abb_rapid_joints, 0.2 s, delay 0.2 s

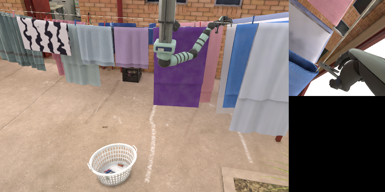R joints 41 83 64 8 -46 -96, 564 -591 1573, 9 -99 14, 99 11 13, 39, tips 15 20 125, 23 74 125, 5 74 125, -11 40 66, -27 37 59. Torso joints 260. Base. Camera -1862 -210 2068, 84 18 -52, 21 -98 1
MoveAbsJ [41.5,83.0,63.7,8.4,-45.6,-96.0], vmax, fine, tool0;
g_MoveTo 39.0;
Set_thumb [15.2,19.8,124.6];
Set_index [22.9,73.7,125.1];
Set_middle [5.0,73.8,125.2];
Set_ring [-11.3,39.8,66.1];
Set_little [-27.0,37.3,59.3];
Set_torso [259.8];
Set_base [0.0,0.0,0.0];

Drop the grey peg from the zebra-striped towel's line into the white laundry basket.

MoveAbsJ [41.5,83.4,62.7,8.2,-45.1,-95.8], vmax, fine, tool0;
g_MoveTo 27.7;
Set_thumb [15.2,25.8,124.6];
Set_index [22.9,69.7,125.0];
Set_middle [5.0,67.5,125.2];
Set_ring [-11.3,39.8,66.2];
Set_little [-27.3,37.6,59.1];
Set_base [0.0,0.1,0.0];
